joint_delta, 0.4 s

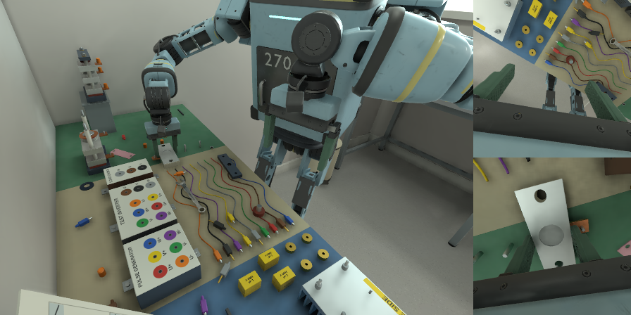R joints 46 62 -64 113 59 -78 -18, 348 -326 24, 0 0 -100, 92 -40 0, 56. L joints 95 44 -78 117 -90 99 -107, 393 180 268, 0 0 -100, 0 -100 0, 110. Torso joints 506. Base. Camera 791 340 529, -66 -50 -56, -63 78 4

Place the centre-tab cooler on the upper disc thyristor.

R505504507509508489516490 L500500500500500500500500 B500500500
